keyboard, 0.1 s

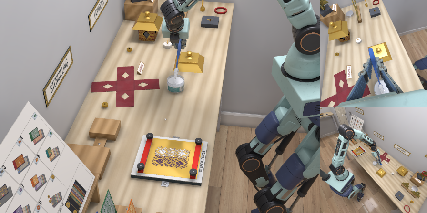R 50 1015 1648, 10 81 57, 98 0 -17, 14. Base. Camera 1157, -2 63 78, 100 3 0

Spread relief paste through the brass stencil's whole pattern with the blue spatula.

> a3 r1 s16 k4 x8
